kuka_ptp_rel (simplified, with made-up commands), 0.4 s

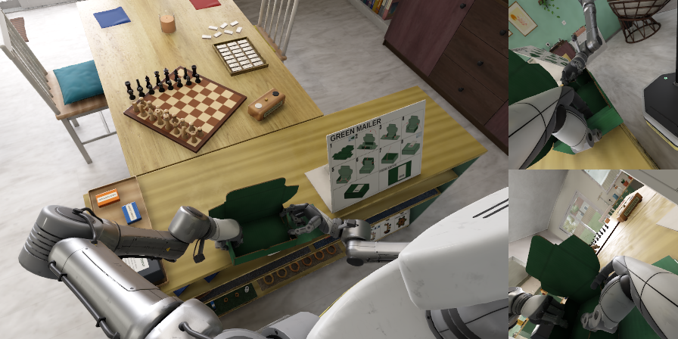R joints 1 38 -57 89 30 28 87, 449 -112 812, 10 99 -3, 99 -10 -8, 32, tips 13 17 134, 18 82 136, 6 47 78, -11 44 70. L joints 67 42 -124 93 -8 7 60, 460 87 785, 0 0 -100, 10 99 0, 0, tips 17 -41 133, 19 -60 133, 7 -49 68, -11 -47 60. Torso joints 845. Base. Camera 90 241 1779, 50 -29 -82, -43 -90 6

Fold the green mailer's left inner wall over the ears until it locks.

R: PTP_REL {A1 -0.10, A2 0.26, A3 0.33, A4 0.77, A5 0.04, A6 -0.63, A7 0.06}
R: GRIP(35.2)
R: SET_middle({middle_x 0.0, middle_y 0.0, middle_z 1.2})
L: PTP_REL {A1 -1.87, A2 -1.04, A3 0.78, A4 -2.86, A5 0.26, A6 1.24, A7 -1.05}
L: SET_thumb({thumb_x -0.6, thumb_y 9.6, thumb_z 5.3})
L: SET_index({index_x -1.2, index_y -5.5, index_z 3.0})
